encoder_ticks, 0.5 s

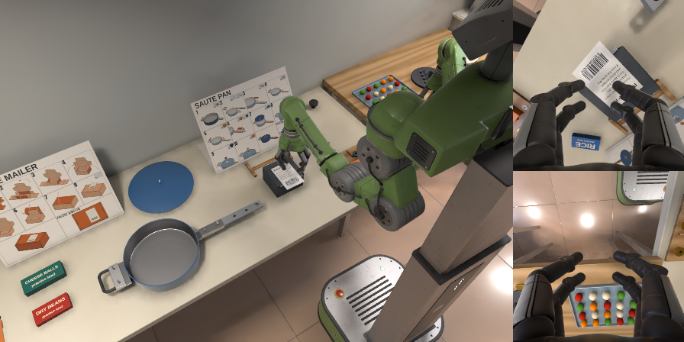R joints 33 -20 79 54 119 150 -5, 417 -416 959, 0 1 -100, 0 100 1, 43, tips 18 -30 146, 18 30 147, -18 30 147, -18 -30 147. L joints 4 -27 83 54 113 154 -27, 437 229 938, -11 2 -99, 73 68 -6, 39, tips 18 28 147, 18 -28 147, -18 -28 147, -18 28 147. Torso joints 750. Base. Camera -344 764 2041, 57 -28 -77, -48 -88 -3
2427,1825,2945,2665,3397,3756,1991,43,18,-30,146,18,30,147,-18,30,147,-18,-30,147,2094,1740,2989,2659,3330,3804,1739,39,18,28,147,18,-28,147,-18,-28,147,-18,28,147,750,0,0,2048

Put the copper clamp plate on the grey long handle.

2504,1820,2946,2670,3389,3759,1910,44,18,-30,147,18,29,147,-18,29,147,-18,-29,147,1838,1753,2977,2660,3372,3807,2226,39,18,27,147,18,-28,147,-18,-28,146,-18,28,147,750,0,0,2048
